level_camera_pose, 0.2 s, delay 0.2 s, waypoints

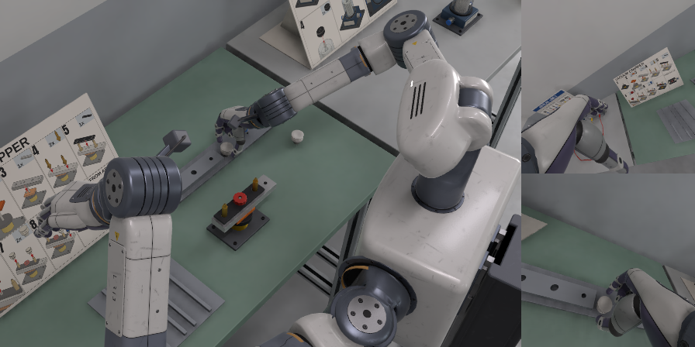R 3 1394 1256, -17 98 -13, -61 0 79, 27, tips 15 18 124, 15 76 125, 6 44 74, -10 40 66, -21 39 60. L -177 887 619, 0 100 0, 87 0 -49, 96, tips 15 12 123, 21 -106 124, 4 -106 125, -13 -107 122, -28 -104 102. Base. Camera 1435, 5 76 64, 100 -6 0
R501848564483598487439500579027t500500500i500500500m500500500r500500500l500500500 L456722405500600500587500451096t500500500i500500500m500500500r500500500l500500500 B500500500

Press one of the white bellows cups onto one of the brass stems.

R501850564483598488439499579027m500500499r500499498l499500500 B500499500
